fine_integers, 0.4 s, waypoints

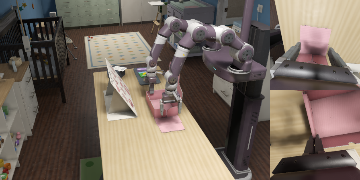R 512 -116 72, 0 0 -100, 0 100 0, 9. L 472 212 100, 0 0 -100, 100 -6 0, 94. Base. Camera 875 1510 961, -13 -88 -47, -98 17 -4
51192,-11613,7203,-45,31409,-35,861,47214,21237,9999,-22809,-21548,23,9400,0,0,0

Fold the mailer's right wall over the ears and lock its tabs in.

51066,-11530,6364,4,31429,-21,0,46967,29121,5579,-22915,-21378,48,9400,-2,-1,0
